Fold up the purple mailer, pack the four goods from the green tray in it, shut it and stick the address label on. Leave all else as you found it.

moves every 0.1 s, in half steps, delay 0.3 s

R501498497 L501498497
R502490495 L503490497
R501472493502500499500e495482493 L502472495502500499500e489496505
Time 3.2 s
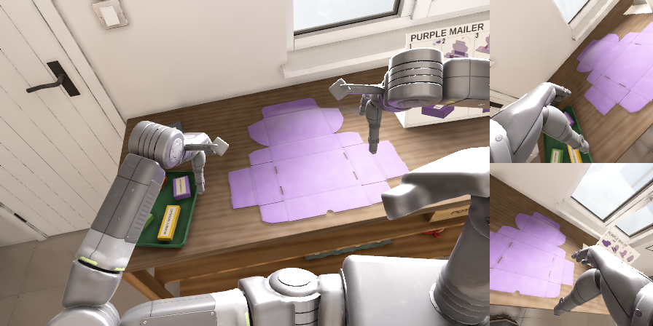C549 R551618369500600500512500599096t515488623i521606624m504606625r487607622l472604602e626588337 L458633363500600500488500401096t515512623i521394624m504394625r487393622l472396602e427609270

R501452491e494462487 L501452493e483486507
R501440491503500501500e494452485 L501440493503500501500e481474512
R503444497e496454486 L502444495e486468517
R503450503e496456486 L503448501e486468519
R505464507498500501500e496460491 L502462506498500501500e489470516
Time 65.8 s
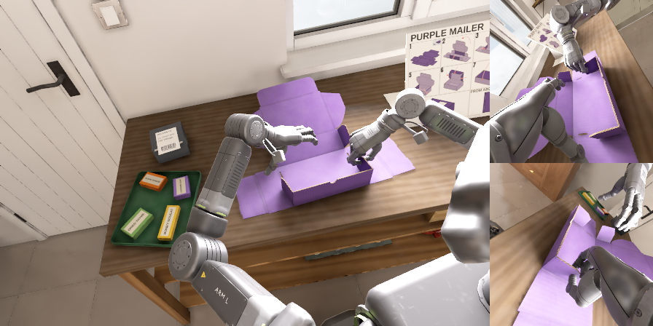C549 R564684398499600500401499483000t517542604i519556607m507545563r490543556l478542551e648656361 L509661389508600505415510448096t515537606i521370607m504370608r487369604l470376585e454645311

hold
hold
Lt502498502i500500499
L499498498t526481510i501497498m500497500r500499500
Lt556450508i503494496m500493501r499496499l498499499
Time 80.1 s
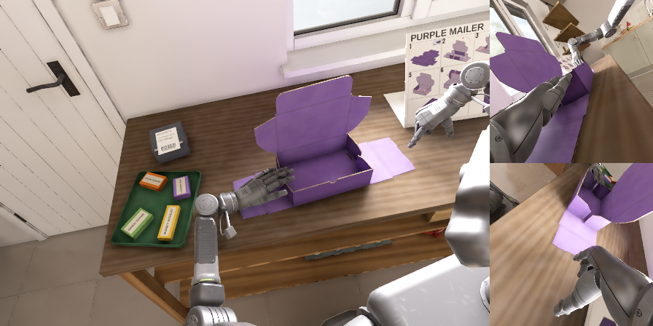C549 R619681413519598501402519493071t516488623i515603625m506543574r490540566l479539559e669643352 L497694376561577519433562460029t556396574i526358598m504347602r484355598l460378585e456675285

Lr495505504
hold
Lr495505505
Li502512512r496506506
R497508499
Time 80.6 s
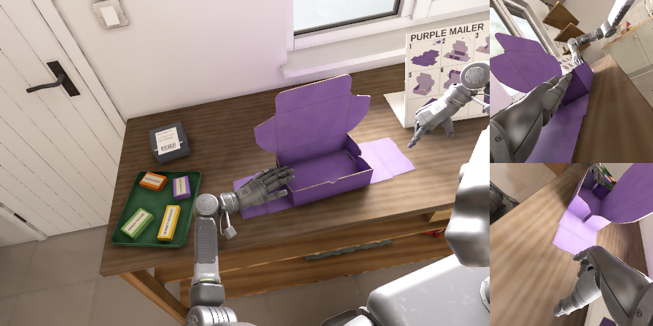C549 R619681413519598501402519493071t516488623i515603625m506543574r490540566l479539559e669643352 L497694376561577519433562460028t556396574i526358598m504347602r482355597l460378585e456675285

R497518497 Li501511512
R498526496 Li501510511r496506507
R498526496502500499500 Lr496506507
R492520497e505500496 Lr496506506
R483510496
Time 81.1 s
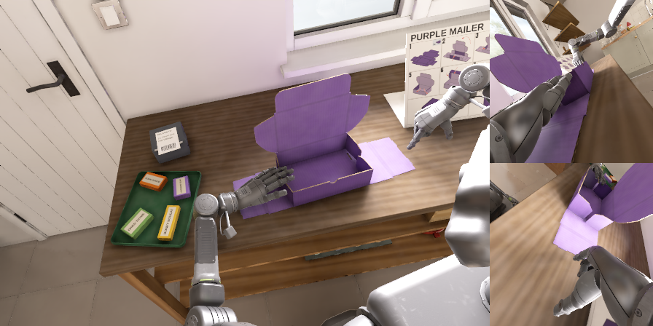C549 R619683413519598501402519493071t516488623i515603624m506543574r490540566l479539559e669644352 L497694376561577519433562460030t556396574i527356596m504347602r482356597l460378585e456675285

R481502495
R481502495i500503499
R486498497 Li501513513r496505506
R491492499i501504498
R494484501 Lr497505506
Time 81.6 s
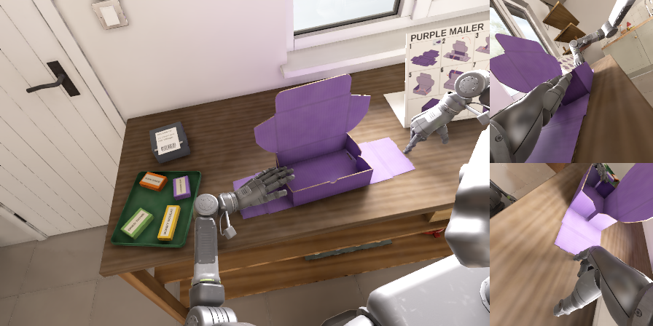C549 R617686412519598502402519493071t516488623i515603624m506543574r490540566l479539559e670644351 L497694376561577519433563460030t556396574i527355595m504347602r482356598l460378585e456675285

R494478501499500503500i501506498
R505482502500500504500
R517494504498500505500i501509497 Lr496507507
R519512505499500509500i500508497
R512530503498500512500i500501499
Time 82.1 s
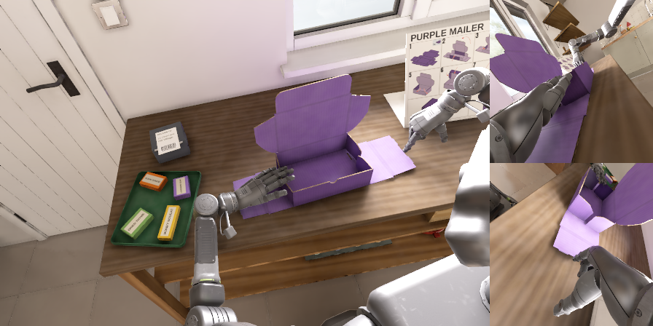C549 R615684411518598502402518493070t516488623i515601625m506543574r490540566l479539559e669644352 L497694376561577519433563460029t556396574i527357597m504347602r483354597l460378585e456675285

R498528501500500511500i499497501 Lr495505505
R486514497499500509500
R481498495499500509500i500498501 Lr495505504
R485488496498500512500
R488484497499500518500
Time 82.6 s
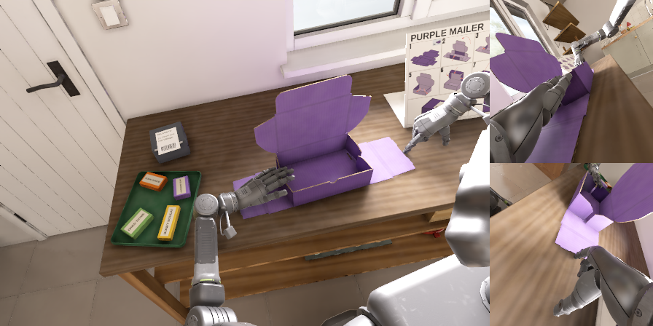C549 R618688412510599501401510493073t516488623i515607623m506543574r490540566l479539559e671645350 L497694376561577519433562460029t556396574i527356597m504347602r483356598l460378585e456675285

R488482498499500522500
R488482497498500525500i501508497
R485480496498500525500i501510496 Lr496504505
R482482495499498522500i501513495
R478482494498498520500i501516495 Li501512511
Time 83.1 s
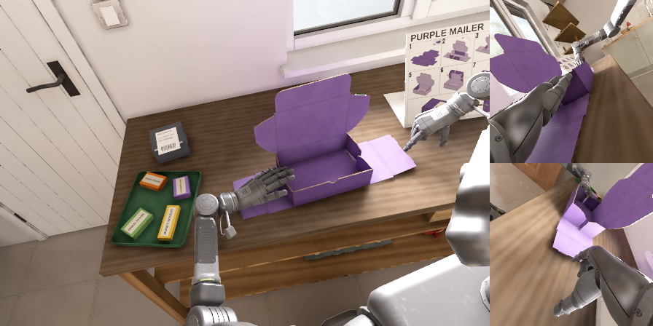C549 R615685411497600500400497493068t516488623i515597626m506543574r490540566l479539559e672646348 L497694376561577519433562460030t556396574i527356596m504347602r482356597l460378585e456675285

R466482491497498514500i502517495 Lr496506506
R453480487i502517495 Li501512511
R444476487499498503500i502513496 Li501512511r496507507
R445468489501500502500i502505498 Li501513512
R450464489i501499501
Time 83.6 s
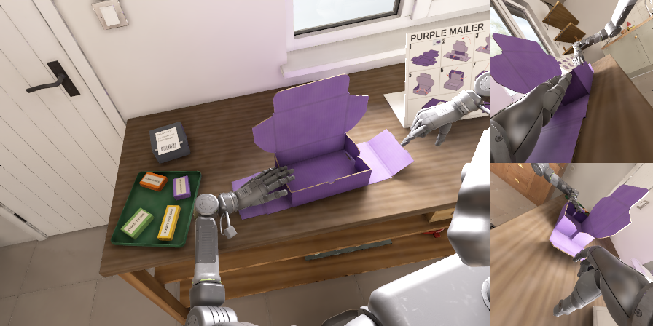C549 R610680410481598499402481494070t516487623i515602624m506543574r490540566l479539559e673647346 L497694376561577519433562460029t556396574i527358598m504347602r482355597l460378585e456675285

R454460489i500496502e491490515
R461466491i500494502 Li501512511
R468472492i500494502
R479484496i500495501 Lr496506507
Ri499496501
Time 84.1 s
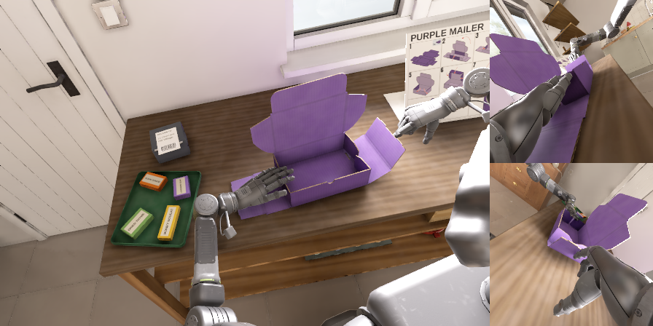C549 R598672407480598499402479493072t516488623i516606623m506543574r490540566l479539559e671647349 L497694376561577519433562460028t556396574i527358598m504347602r482355597l460378585e456675285

R496498500t499500500i499497501 Li502511511
Ri499498501
Ri500498500 Lr496508508
Ri500499500 Li502511511
Li502510511r496507507
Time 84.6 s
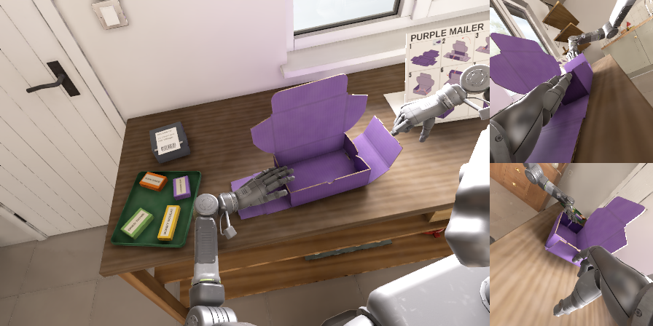C549 R595670406479598499402479493068t515487623i515597626m506543574r490540566l479539559e670647351 L497694376561577519433562460029t556396574i527358598m504347602r482354596l460378585e456675285

Ri500502500 Lr496507507
Li502510511
Li501510511r496506506
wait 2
Ri500502499 Lr495505505
hold
Ri500503499 Li501512512
hold
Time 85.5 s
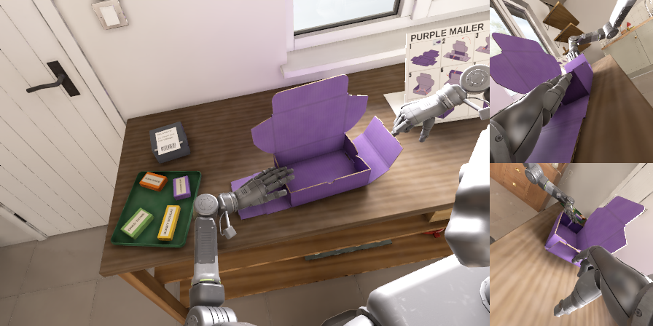C549 R595670406479598499402479493067t515487623i515595626m506543574r490540566l479539559e670647351 L497694376561577519433563460030t556396574i527354594m504347602r483356598l460378585e456675285

Lr495505505
Li501512512
Ri500501500
Ri501500500
Li501512512
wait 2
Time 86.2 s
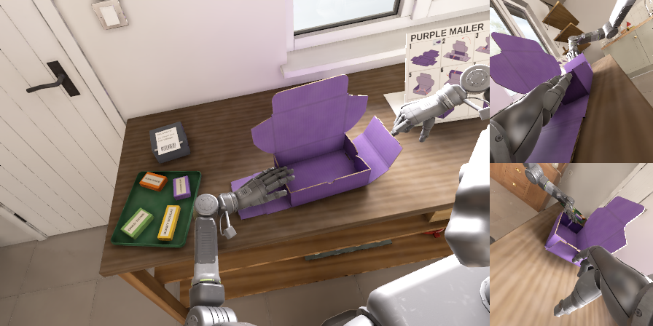C549 R595670406479598499402479493068t515487623i515597626m506543574r490540566l479539559e670647351 L497694376561577519433562460029t556396574i527356596m504347602r483355597l460378585e456675285

Ri500500501
Lr494506506
Ri500499500
Ri500500499
Ri499503499
Ri499502500
hold
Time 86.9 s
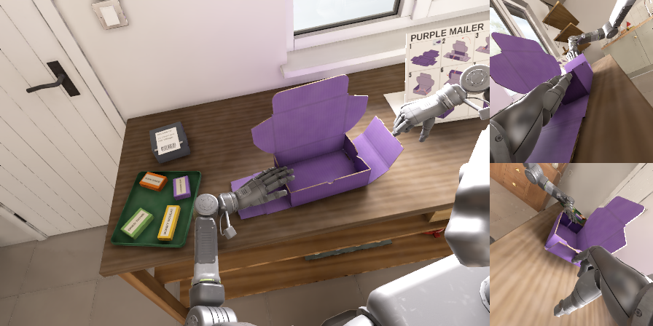C549 R595670406479598499402479493067t515487623i516595627m506543574r490540566l479539559e670647351 L497694376561577519433562460029t556396574i527356596m504347602r483355597l460378585e456675285

Ri500502499
Ri500504498 Li501513513
Ri500506498
Ri500503499
Ri500501500
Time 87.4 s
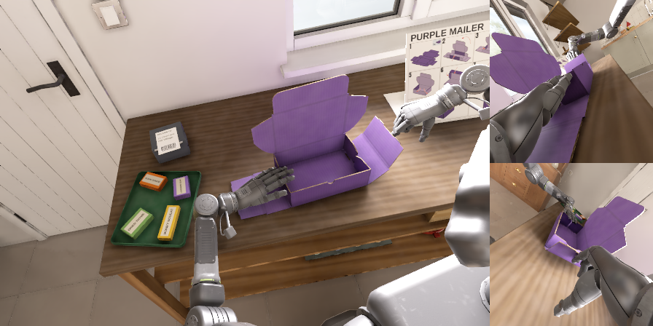C549 R595670406479598499402479493067t515487623i515595627m506543574r490540566l479539559e670647351 L497694376561577519433562460029t556396574i527356596m504347602r482355597l460378585e456675285

Ri500499501
Ri500499501
Rt500503501
R483494496500498504500t500511502i500496500
R457488490498496510500i500498499
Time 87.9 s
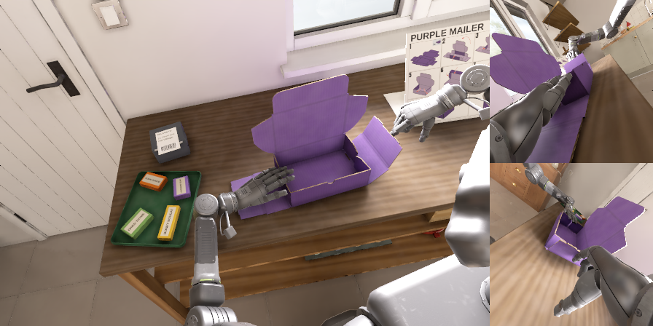C549 R595670406479598499402479493068t515487623i515598626m506543574r490540566l479539559e670647351 L497694376561577519433562460029t556396574i527357597m504347602r482355597l460378585e456675285

R442486486497494514500
R441488489498494516500t500504500i500500499
R446492491499494518500t500503500i500497500 Li501512512
R448496490497494519500t500503500i500496500 Lr495505506
R448500490497494519500t500504500i500496500
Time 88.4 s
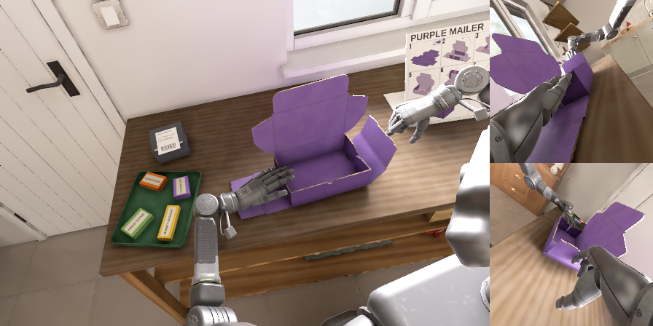C549 R589668405474597498404474491055t515498625i515593626m506543574r490540566l479539559e667649352 L497694376561577519433562460029t556396574i527357597m504347602r482355597l460378585e456675285

R450504491496496521500i500497500 Lr496506507
R453510492497496523500t500503500i500497500 Lr496509509
R455512491496494526500t500503500i500497500 Lr495509510
R460512493497494523500t500503500i500497500e480528498
R465510494497494519500t500503500i500496500 Li502512512r495506506
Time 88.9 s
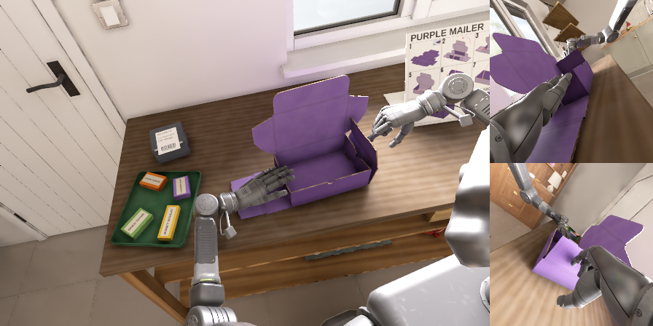C549 R576667402459591494410458488047t515503625i515586626m506543574r490540566l479539559e662655353 L497694376561577519433562460029t556396574i526357597m504347602r482354596l460378585e456675285

R466510493497494514500t500503500i500495500 Lr495509508
R466512493497494514500t500503500i500495500
R468514492t500503500i500495500 Lr494506505
R468514492499498498500t500503500i500496500 Lr494504503
R471518493502498484500t500504500i500496501
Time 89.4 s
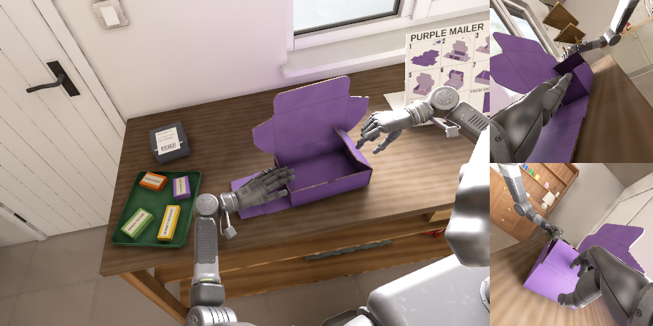C549 R566669400443582489420442485038t515507625i515576625m506543574r490540566l479539559e656662353 L497694376561577519433563460029t556396574i526357597m504347602r483356598l460378585e456675285

R472526495506498473500t500504500i500496501 Lr494503503
R480524498507500466500t500505500i500496500
R487520499508500462500t500505500i500499500
R494516501507500460500t500506500
R496516500507500460500t500506500i500501500
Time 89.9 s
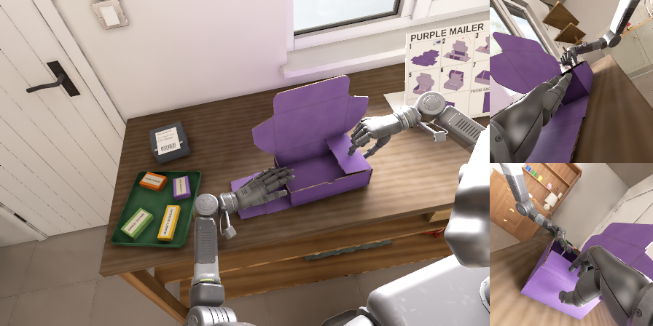C549 R560672398447584489418446483030t515512625i515569626m506543574r490540566l479539559e652663355 L497694376561577519433562460030t556396574i527356596m504347602r482357598l460378585e456675285

R496514502509500459500t500506500 Lr496505506
R498514501509500459500t500507499i501490498
R498512501509500459500t500505499m500500498r500500498l500500499 Lr497506506
R501512502507500460500i501490498l500501498 Li501513512r497505506
R503508501508500462500i501494498m500500498r500500498 Lr497506506
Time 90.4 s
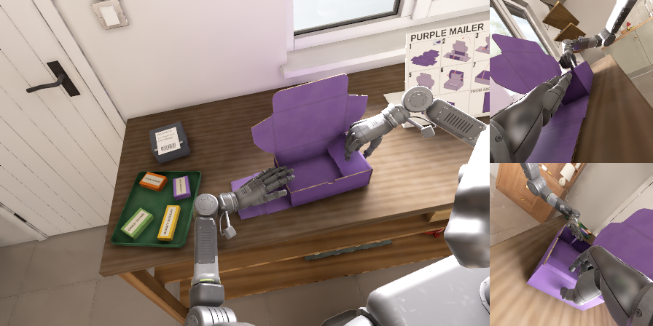C549 R559676398475597494405475480023t515519625i515569626m506543574r490540566l479539559e649656361 L497694376561577519433562460030t556396574i527356596m504347602r481354596l460378585e456675285

R505506502507500466500 Li500513512r497506507
R505504502508500468500t500504499i500494499m500500499r500500499 Li500513512r497508508
R505504502506500469500 Lr496506506
R504502500505502472500 Li500513512
R503502501503500481500t500503500i501494499 Li500513512r496506506
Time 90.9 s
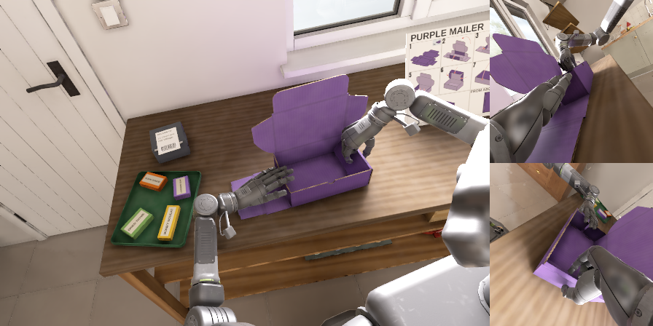C549 R560678398506600501402506479015t515523624i516563624m506543572r490540564l479540557e642649367 L496694376561577519433563460029t556396574i528358597m504347602r482354596l460378585e456675285

R503500501
R503500501501500497500t500502500i501494499
Rt500502500i501494499 Li499513512
Rt500502500i501493499 Li499512512
R500500500t500503500 L500500500500500500500
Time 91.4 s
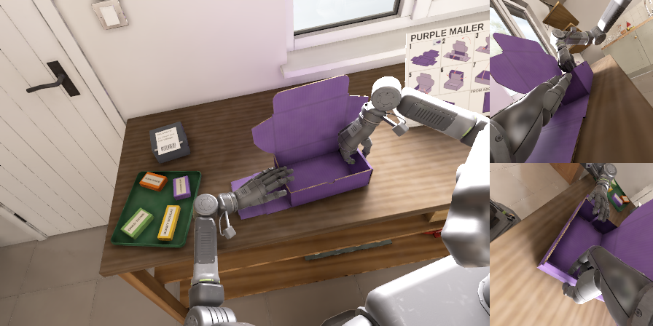C549 R561678399525597505405525480009t515528623i516560625m506543571r490540563l479540557e636646370 L496694376561577519433563460029t556396574i527358598m504347602r483355597l460378585e456675285

Ri501493499
Rt500504499i501492498l500500499 Li500510510r497504504
Rt500507499i501492498m500501499r500501499 L504510498i500505505
Rt500509498i501491497 Li500504504r500502502
R502498499t501509498i502490497 Li500503503r500501501
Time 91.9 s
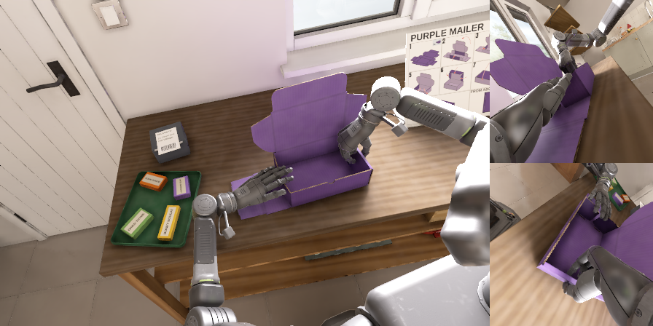C549 R561679399525597505405526480006t516529623i516557625m506543571r490540563l479540557e636646370 L496693377562576520434565461026t556396574i527363603m504347602r480358600l460378585e456675285

R502498499t501510497i502488496m500500499r500500499l501500499 L503518497494500507500i499503503r501501501
R504498498501500497500t501511497i502488496 L504536494490500511500i499502502r501500501
R506498498t501512497i502488496m500500499r500500499 L504546494486500513500i499503503r501501501
R504498498501500497500t501512497i502486495m500500499r500500499 L502544495i499505506r500503503
Rt502513496i503484493l500500499 Lr498503504
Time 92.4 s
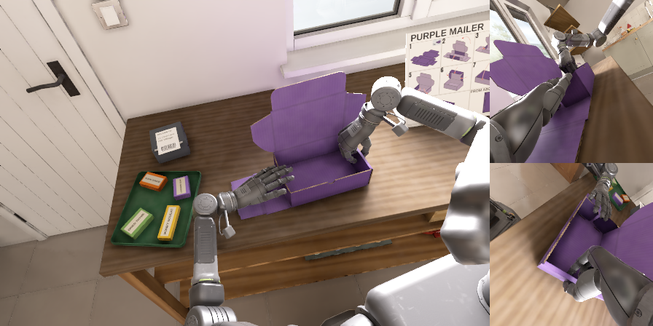C549 R561679399525597505405526480002t516532623i517554625m506544570r490541562l478540556e637645370 L497693377562576520434564461028t556396574i527360601m504347602r480357599l460378585e456675285

Rt501514495i503481492m500500499r500500499 Li499509512r496505506
Rt502515495i504481492m500500499 L503532497491500508500i499512515r496506508
R502498499t501517494i502480491r500501499 Li498513517r496509510
Li498515518r495509510
Rt502519493i504479490m500500499r500501499l500501499 Li498516518
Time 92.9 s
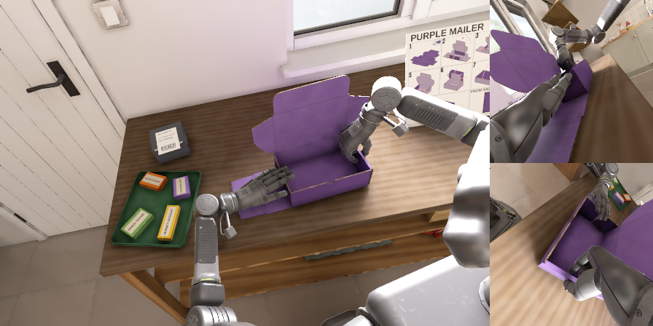C549 R561678399526596506406527480000t516534623i518554625m506544569r490541561l479540555e637645370 L497695376560578518432561459033t556396574i528350588m504347602r485351592l460378585e457675285

Rt503520492i504478489r500500499 Li499516518r494508508
Rt503521492i505477489m500500499 Li499516517r493508508
Rt503522491i504475488m500500499r500500499 Li499517517r493508508
Li499518518r493508508
R503500503499500507500t503524490i505474486m500500498r500501498l500500499 Lr493508508
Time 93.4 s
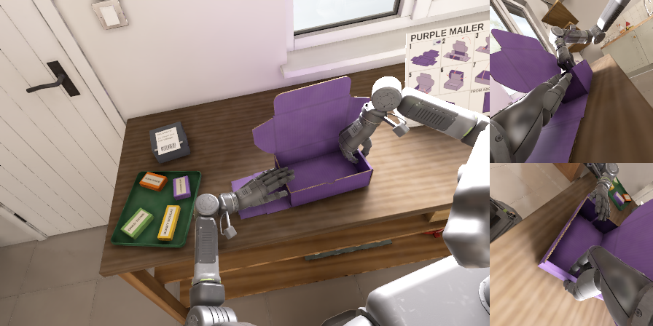C549 R562678398526596506406527480000t516534623i517554625m506544567r490542560l478541554e637645370 L497695376560578518432562460031t556396574i526353592m504347602r485354596l460378585e457675285

R506498504495500519500t503522491i505475487m500501498l500501498 Li500517516r493508508
R511500504493500534500t503519493i504478490m500501497r500501498 Li500517517r492508508
R512500503489500546500t502517494i503481491r499501498l500501498 Li500517517
R513500505488500553500t502515495i503482492 Li500518517r492508508
R513500505489500555500t502513496m500500499 L501536497i501518517
R511500504490500548500t501511496i501482492 Li501518518
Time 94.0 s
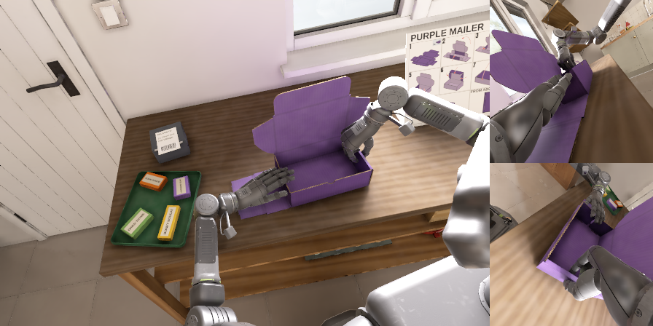C549 R562678398515599503403515480000t516534623i516553625m506545565r490542558l478542552e641648368 L497695376560578518432562460030t556396574i526356595m504347602r484355597l460378585e457675285

R508502503492500538500 Li501518517r492508508
R505512502495500524500t500509497
R503526501i494481491 Li501520519
R502536499t500510497
R502540499 Lr492507507
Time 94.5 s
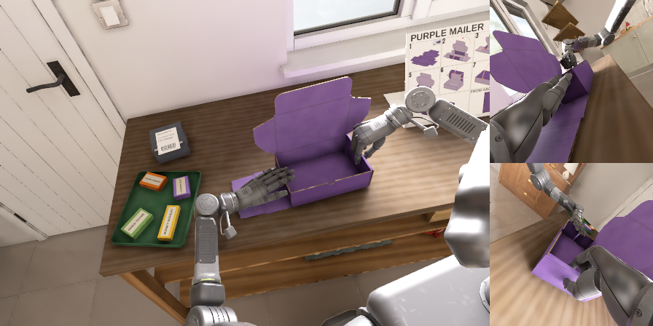C549 R563678399475597495405474480000t518536623i526554626m506545563r490543556l478542551e651657359 L497694376560578518433562460030t556396574i526355594m504347602r483355597l460378585e457675285

R501542502t500510497i499484493 Li501520518
R502544504
hold
R502544504 Lr493506506
Li502519517
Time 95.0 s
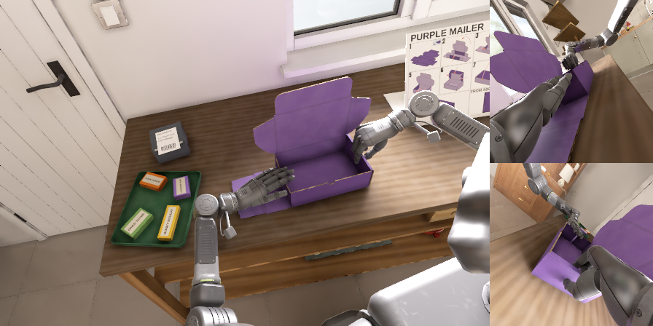C549 R563679399469595495407468480000t517536622i519554626m506546562r490543556l478542551e652659357 L497694376561578518433562459030t556396574i526356596m504347602r482355598l460378585e457675285

Lr493507506
hold
Li503519517r494507506
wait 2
R501546502
R501548502t499508498i499486494
hold
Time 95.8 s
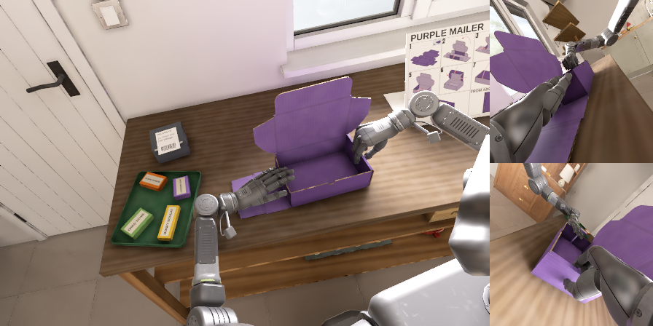C549 R563679399468595496407468480000t517536622i519554626m506547562r490543556l478542551e652659357 L497694376561577518433562459029t556396574i527357597m504347602r482356598l460378585e457675286

R501550502t499507498i500487495
R502552504
Ri502488495 Lr494505505
Lr495505505
hold
Lr495505505
Lr495504505
hold
Lr495505505
Lr495508508
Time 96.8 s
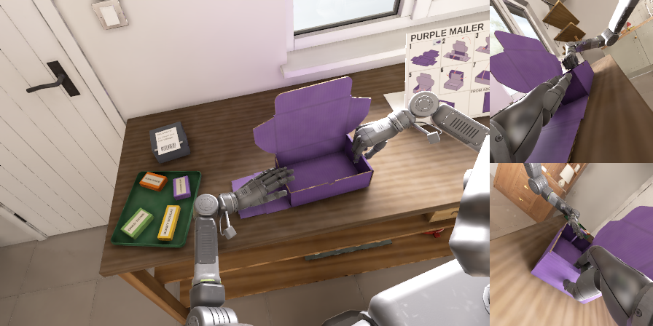C549 R562679399468595496408468480001t517534623i516554625m506546561r490543556l478542551e652659357 L497694376561577518433562459029t556396574i527357597m504347602r482356598l460378585e457675286

hold
Lr494504504
R503554503t500514496i503482493m500498502 Li503518517r494504504
Rt501523491i505474487
Lr494504504
Rt501523491i502474486m500499502 Li502518518
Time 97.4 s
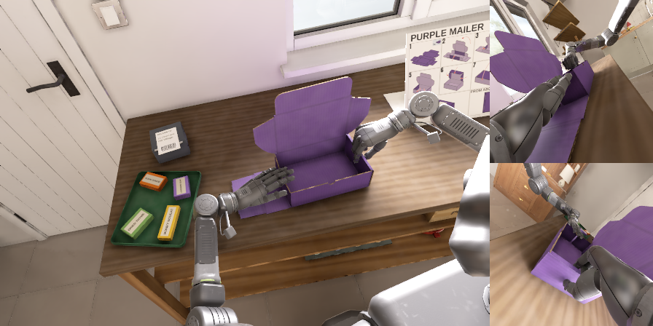C549 R562679399468595496408468480001t517534623i516554625m506546561r490543556l478542551e652659357 L497694376561577518433562459029t556396574i527357597m504347602r483355598l460378585e457675286

R503556503
hold
Li502520519
hold
Li501520519r494504503
hold
Li501520518r494505504
hold
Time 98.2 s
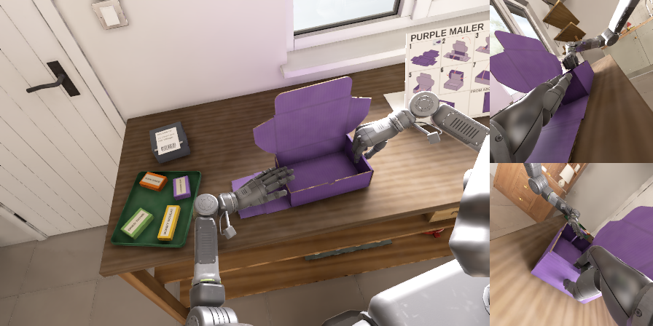C549 R562679399468595496408468480000t517535623i517553625m506547561r490543556l478542551e652659357 L497694376561577518433562459030t556396574i527355596m504347602r482355597l460378585e457675286

hold
R502548504t500512496i502486494m500499501 Li501521518r495503503
R502538504t500499500i500499500m500500501
R502524504i500501500
R502510504t500498500i500501500
R502500504t500498500i500501499
R501492502t500497500i500502499 Li500520517
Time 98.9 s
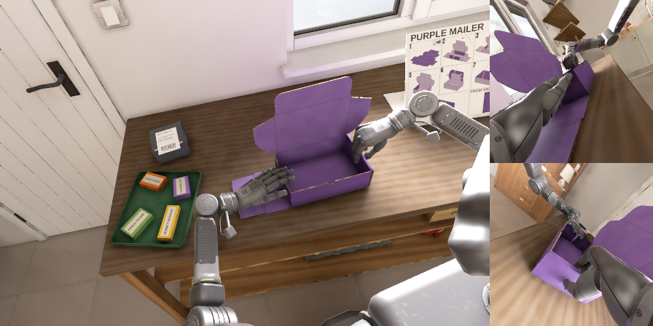C549 R563679399469595496407468480002t517534623i516555626m506547561r490543556l478542551e652659358 L497694376561577518433562459029t556396574i527357597m504347602r482356598l460378585e457675286

R501490502t499492501i499511499m500498504r500498503l501498502 Lr495505506
Rt499494501i499512499m500497508r500499503l500499503 Li499520517
Rt499497501i499510500m500498509r500498507l500499504
Ri499503501m500499504r500500504l500499503 Li499518516
Ri500499501m500500502r500500504l501498504 Li499518516r496507507
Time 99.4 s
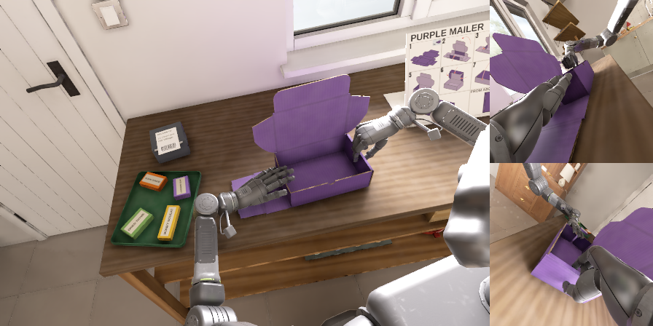C549 R563678399470595494407470480010t516528623i516562625m507546564r490542557l478541552e652658358 L497694376561578518433562459029t556396574i528358598m504347602r482354596l460378585e456675285

Rm500500502r500500502 Lr496507508
Rr500500502l501499503 Lr496508508
Rm500500502r500500502 Li498518516
Rm500500502r500500502
Rr500499501l500500501 Lr496507508
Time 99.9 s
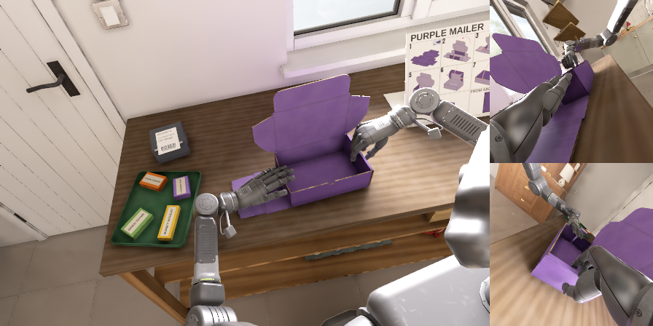C549 R563677399470595494407470480014t515527624i515567626m507544571r490541564l478539558e652658358 L497694376560578518433562459029t556396574i528357597m504347602r482353595l460378585e456675285

R497504503r500499501 Lr496507508
R497506503e503496501
Ri500498499m499500501 Lr496507507
Lr495506506
Li500517516
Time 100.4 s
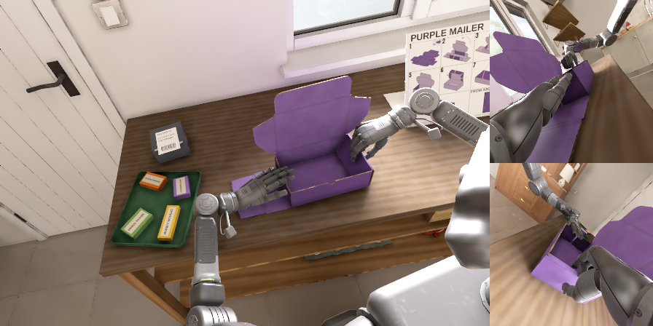C549 R563677399470595494407469480014t515527624i515568626m507543573r490540566l478539559e652658358 L497694376560578518433562460029t556396574i526357597m504347602r483355597l460378585e456675285

R499506503i500498499m500500502 Lr495506506
Li501517516
R499506503500500496500t500504500i499500500m500500501
R497506503501500487500i500501500 Li501519518
R493506503503500477500i500501500
R490508502505500467500t500503500
R487508501507500460500t500503500i500501500 Lr494506506
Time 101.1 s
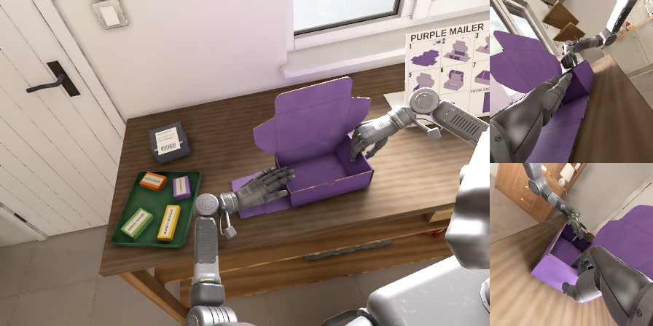C549 R563677399471596495406471480012t515529624i515568625m506543573r490540566l478539559e652657358 L497694376560578518433562460030t556396574i526356596m504347602r483355598l460378585e456675285

R487508501507500456500
R487510501508500453500t500503500
R489510500506500454500t500499500 Lr494506505
R490510502507500460500t501512496i502486497m500501501r500500499l501501499
R493508503506500469500t503527489i504472491m500500497r500500497l501501498
